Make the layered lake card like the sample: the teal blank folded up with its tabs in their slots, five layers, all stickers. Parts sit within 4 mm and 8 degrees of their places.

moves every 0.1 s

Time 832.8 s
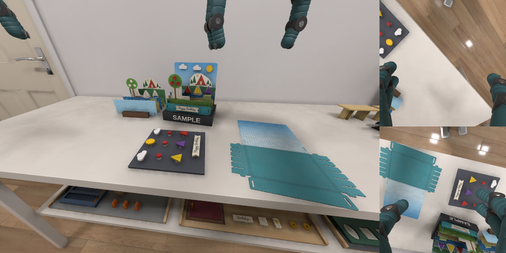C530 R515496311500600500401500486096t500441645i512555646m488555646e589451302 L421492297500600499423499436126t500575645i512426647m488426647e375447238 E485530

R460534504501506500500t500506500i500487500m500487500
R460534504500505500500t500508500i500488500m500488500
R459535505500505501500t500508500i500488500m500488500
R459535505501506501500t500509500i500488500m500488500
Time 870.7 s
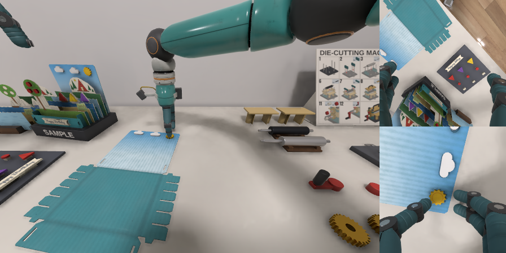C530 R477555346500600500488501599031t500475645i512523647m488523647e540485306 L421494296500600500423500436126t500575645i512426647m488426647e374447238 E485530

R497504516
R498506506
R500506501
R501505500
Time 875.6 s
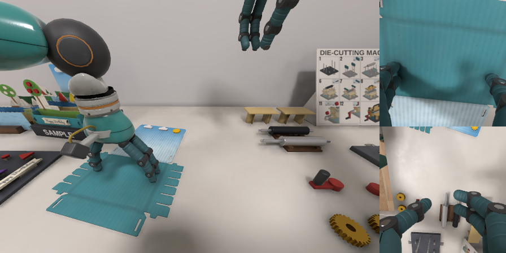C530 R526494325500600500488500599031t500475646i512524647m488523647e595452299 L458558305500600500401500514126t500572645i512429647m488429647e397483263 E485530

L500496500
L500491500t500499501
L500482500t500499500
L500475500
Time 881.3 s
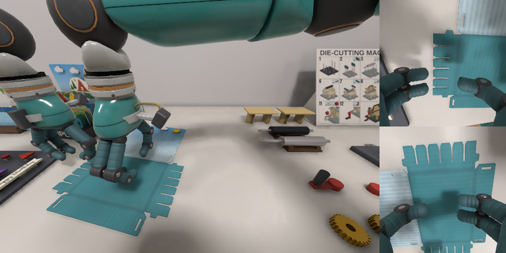C530 R467550299500600500478500402037t500472630i512526631m488526631e541482307 L430552309505600499598495479037t500528629i512474630m488474630e382484249 E485530

R500522499500500499500 L501517500
R499528499 L500519500
R499527499 L500515500
R500522499 L501513500
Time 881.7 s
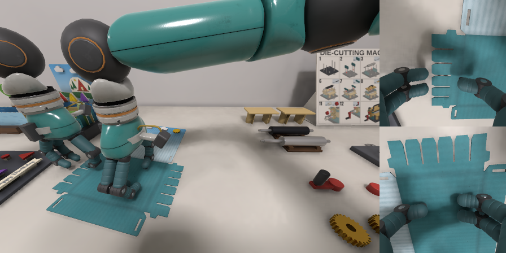C530 R467560299500600500478500402037t500472630i512526631m488526631e540488305 L430559309505600499598495479037t500528629i512474630m488474630e383487249 E485530

R500516500 L501511500
R500511501501500500500 L503507499
L505504499
Rm500501502 L506503499
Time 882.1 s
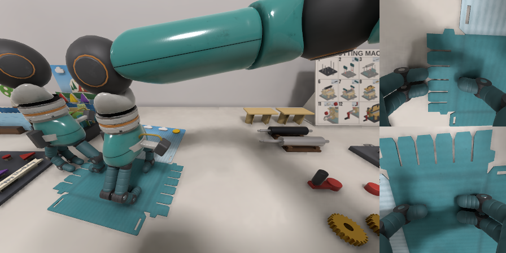C530 R466563299500600501479501402037t500472628i512526629m488526629e539489305 L431562309505600499598495479037t500528629i512474630m488474630e384489250 E485530

Rt500502500i500499501m500500501 L507502499i500499501m500499501
Rt500504500i500497501m500498501 L508502499
Rt500506500m500497501 L509502499500500498500i500502501m500502501
Rt500505500i500497501 L507500499499501494500
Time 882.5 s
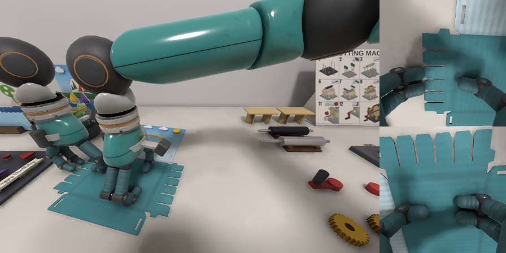C530 R466563299500600500479500402033t500474627i512524628m488524628e540490305 L432562308504600500598496479042t500528629i512469631m488469630e384489250 E485530

R501509502 L504497499497501489500i500505501m500505501
Rt500501501i500499502m500499502 L503496500496501484500i500507500m500507500
Rt500499502i500500502m500500502 L503495500496500482500i500508499m500508499
Ri500501502m500501502 L504494500497500482500i500509499m500509499
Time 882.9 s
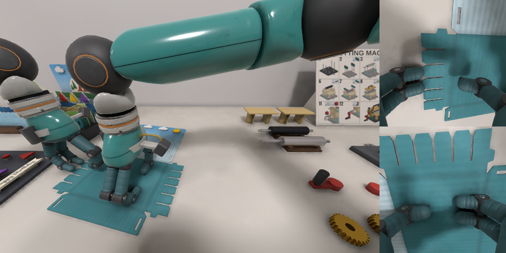C530 R466563298500600500479500402030t500476627i512523628m488524627e540490305 L432560308523597495595476480042t500528629i512469632m488469632e382491246 E485530

Rm500501503 L505494500497501484500i500510498m500510498
Rt500498503i500502503m500502503 L506493500497501484500i500511497
Rt500497503 L506493499497501484500i500512496m500512497
L506494499496501484500i500512496
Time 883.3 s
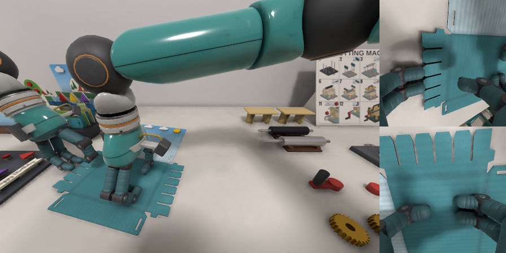C530 R466563298500600500479500402030t500477627i512524628m488524628e540489305 L432557308544590491587455481041t500528629i512470632m488470632e380493243 E485530

L507495499496501484500i500512496m500512497
L507496499497501484500i500510497m500510498
L507496499497501485500
L506497499497501487500i500504500m500504500
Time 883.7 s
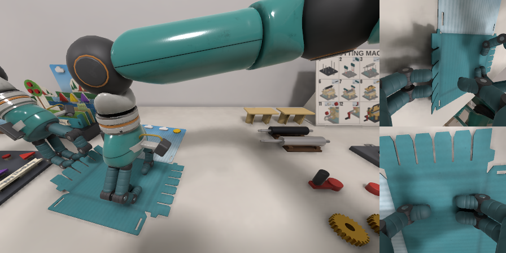C530 R466563298500600500479500402030t500477627i512524628m488524628e540490305 L433554308562578487576437483030t500528629i512480628m488480628e381497243 E485530

L503497501497500489500i500500501m500500501
L501494501i500498501m500498501
L502494500t500498501i500499502m500499502e498495500
L502498500501500502500i500499502m500499502
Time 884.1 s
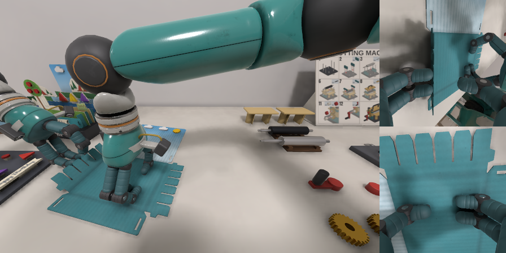C530 R466563298500600500479500402030t500477627i512524628m488524628e540489305 L435552308569571485569429485031t500527629i512479629m488479630e382498243 E485530

L503502501501500505500t500497500i500500501m500500501
Ri500502503 L506502500501500507500t500496500
L509499499502500507500t500495500m500501500
L510499498501500507500t500496498i500502499m500503499
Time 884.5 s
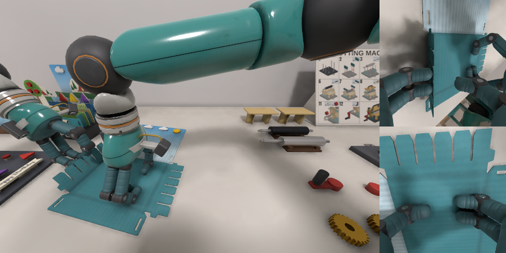C530 R466563298500600500479500402030t500477627i512524628m488524628e540490304 L437552307562577487575436483027t500523630i512479630m488479631e381496243 E485530

L511500498501500507500t500493497i500506498m500506498
L511500498501500507500t500489494i500510496m500511495
L510501498502500507500t500493496i500507497m500508496
L510502499502500507500t500496499i500504499m500505498
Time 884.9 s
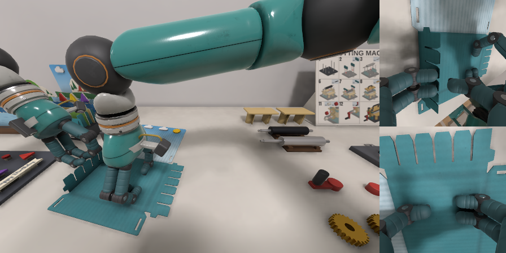C530 R466563298500600500479500402030t500477627i512524628m488524628e540490304 L441552306553584489582446482009t500513625i512487627m488487627e381493244 E485530

L510504499501500506500t500501502i500500501m500501501
L511506499501500506500t500503504i500498503m500499503
L511507498501500507500t500502502i500500502m500500502
L510508498501500507500t500502503i500499503m500497503
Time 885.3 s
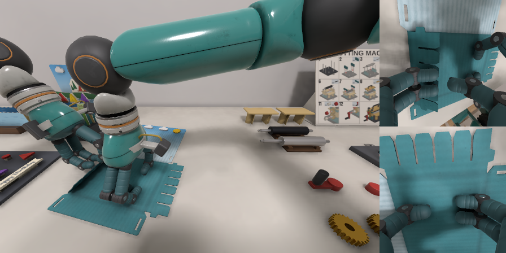C530 R466563298500600500479500402030t500477627i512524628m488524628e540490305 L446554305544589491587455481011t500515628i512486629m488487629e382493246 E485530

L510510499501500507500i500499501
L508511500501500507500i500499501
L507512500502500506500
L504511500501500504500
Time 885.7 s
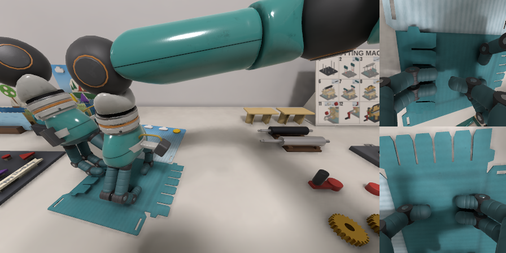C530 R466563298500600500479500402030t500477627i512524628m488524628e540490304 L450558305535593493591464480014t500516630i512486630m488485631e384493248 E485530

L502510500
L501507500
L500505500
L498498501
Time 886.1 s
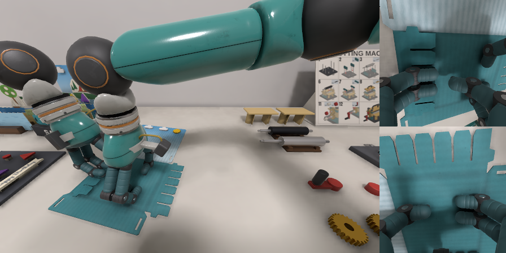C530 R466563299500600500479500402030t500476627i512524628m488524628e540490305 L450560305533594493592467480013t500516630i512486630m488486630e385494249 E485530

L494491501i500498501m500499502
L490487503i500499501
L488488503e493489498
L487492504
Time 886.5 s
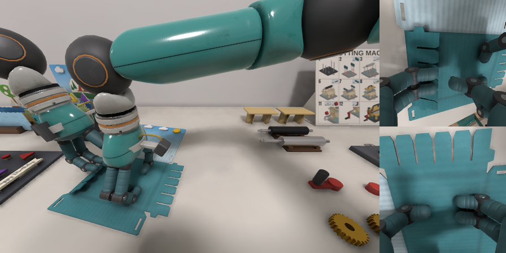C530 R466562298500600500479500402030t500476627i512524628m488524628e540489305 L446555305533594493592466480014t500516630i512485631m488485631e383490248 E485530

L486495504m500500499
L485497504
R501508502 L485499504
R502503502 L487497504
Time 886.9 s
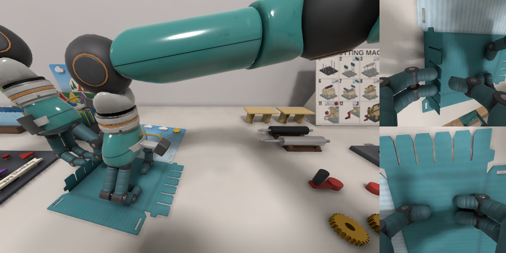C530 R466562298500600500479500402030t500476627i512524628m488524628e540489305 L440553306534594493592466480014t500516630i512485631m488485630e381488247 E485530

R503497502 L489491503
R502492501m500502502 L492486502
R501489500 L496484501
R500492500t500499500i500501500 L498490500
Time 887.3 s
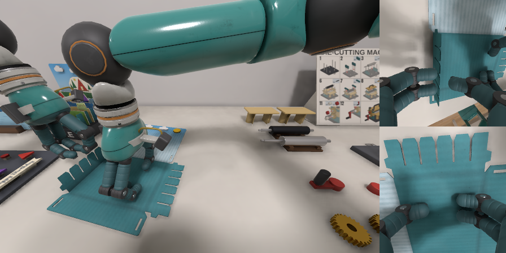C530 R467559299500600501478501402035t500474630i512526631m488526630e540487305 L437547307534594493592465480014t500516630i512485631m488485630e379485246 E485530

R500498500t500499500m500501500
Rt500499500 L500502500500500500500
hold
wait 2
L500502499
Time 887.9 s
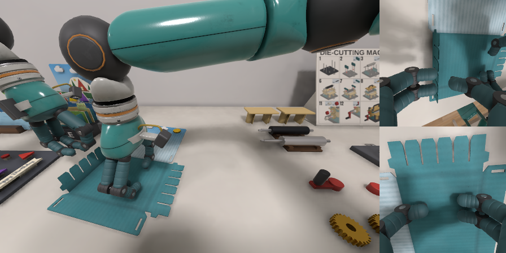C530 R467558299500600501478501402036t500473629i512526631m488527630e540487305 L437546307534594493592466480014t500516630i512485631m488485630e379485246 E485530

R500502499
L500502500
hold
hold
hold
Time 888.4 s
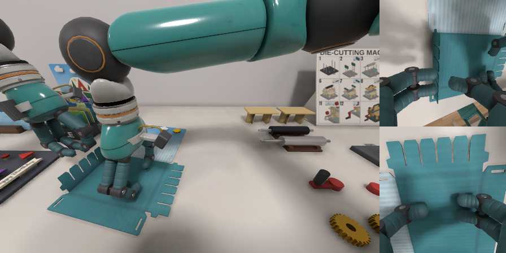C530 R467559298500600501478501402037t500473629i512526631m488527630e540487305 L437547307534594493592466480014t500516630i512485631m488485630e379485246 E485530

R505488499500497500500 L501497499503509500500t500508499i500492499m500492500
R510478497500492500500 L503494499507519500500t500512500i500489499m500488500
R513482497500481501500e513484505 L503494499509526500500
R512493497499470501500 L503499499510530500500i500494500
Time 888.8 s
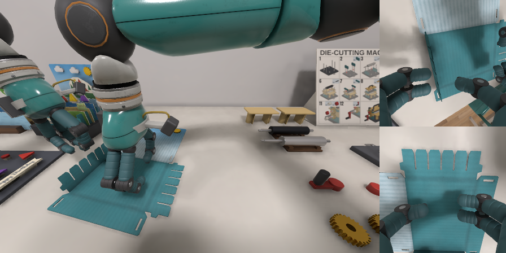C530 R470552298500600501493501400037t500473629i512526631m488527630e544483307 L437545307532594493584468455033t500526630i512476630m488476630e379484246 E485530

R512498498499466500500 L503500500511531500500t500502500
R512500497500465500500 L503501499511532501500
R512500497500465501500 L504500499511532501500
R512501498500465501500 L504500499510532500500
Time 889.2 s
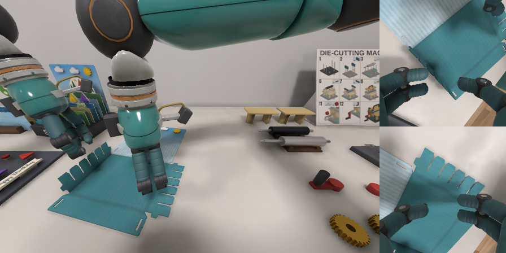C530 R476552297498600501544502410037t500473629i512526631m488527630e550480308 L439545307528596494552480417037t500528630i512474630m488473630e380485247 E485530

R512502497501465501500 L503501499509533500500e502497504
R512502497501465500500 L503501500509533501500
R512502498501465500500 L503500500509533501500
R511501498501466501500 L504500499509533501500
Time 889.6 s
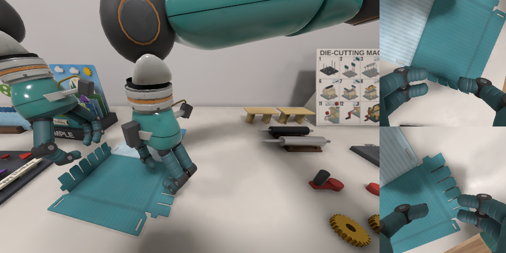C530 R481552295496600501583504445037t500473629i512526631m488527630e555478309 L440545306525597494506493400037t500528630i512474630m488473630e381484248 E485530

R510501498501470500500 L503500499509532501500
R508502498501475500500e506493501 L503500499508533501500
R504501499500485500500 L503500499508533501500
L503501499508533501500
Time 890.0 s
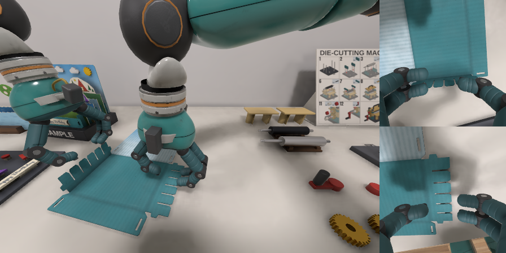C530 R484553295495600502598505478037t500473629i512526631m488527630e558476309 L441545306521598495457505410037t500528630i512474630m488473630e382484249 E485530

R500500500 L503501499507533501500
L503500500507533501500
L503500500507533501500e502496504
L503501499506533501500
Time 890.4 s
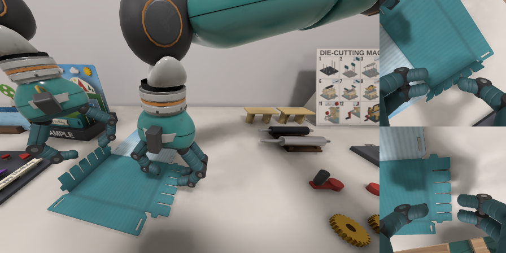C530 R484553295495600501598505479037t500473629i512526631m488527630e558476309 L443545306517598497419512443037t500528630i512474630m488473630e383483251 E485530

L503501499506534501500
L504501499506534501500
L503502499505533502500
L502502499505533502500
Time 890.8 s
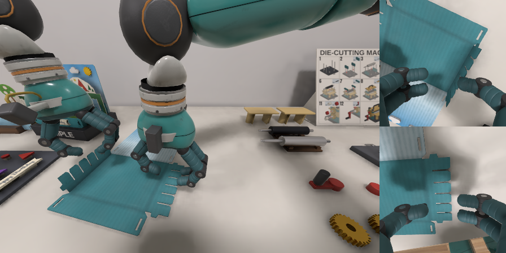C530 R484553295495600501598505478037t500473629i512526631m488527630e558476309 L444546305514599497401513490037t500528630i512474630m488473630e384482252 E485530

L503502500505534501500
L503502500505534501500e503495504
L502502500505534502500
L502502499504534502500
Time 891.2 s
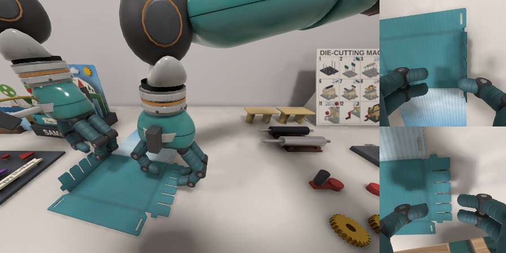C530 R484553295495600501598505478037t500473629i512526631m488527630e558476309 L445546305510599498409510541037t500528630i512474630m488473630e385481253 E485530

L503503499503533502500
L503502499503533502500
L502501499503534502500
L502502499503534502500
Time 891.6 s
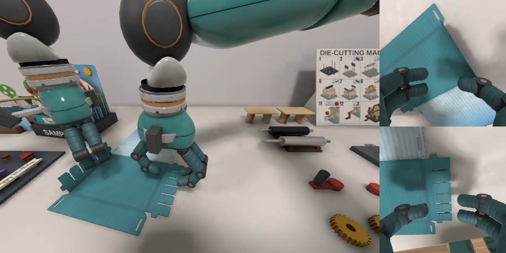C530 R484553295496600501598505478037t500473629i512526631m488527630e558476309 L446547305506600498441505581037t500528630i512474630m488473630e386481255 E485530

L502503500503534502500
L502502500502531502500
L502501500501520501500
hold
